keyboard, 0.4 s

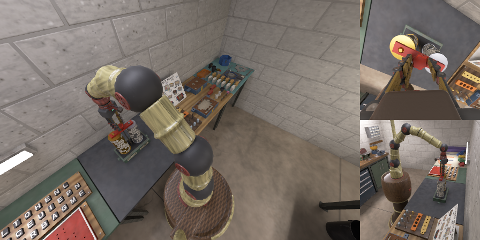R -397 639 461, 0 100 -1, 20 1 98, 42. Base. Camera 961, 0 79 62, 100 0 0

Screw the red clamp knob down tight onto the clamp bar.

> d1 e50 x13
